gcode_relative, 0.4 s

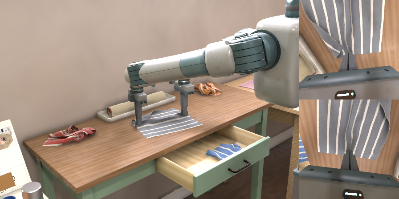R 678 -75 889, 0 0 -100, 98 -21 0, 2. L 747 181 890, 0 0 -100, -97 24 0, 2. Base. Camera -589 1182 1622, 73 -59 -34, -64 -77 -4

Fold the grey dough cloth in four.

T1 G91 G1 X19.2 Y-10.2 Z50.0 A-0.2 B-1.1 C2.5 S1.3
T2 G91 G1 X3.9 Y-9.3 Z50.4 A-0.1 B-0.5 C3.4 S2.3
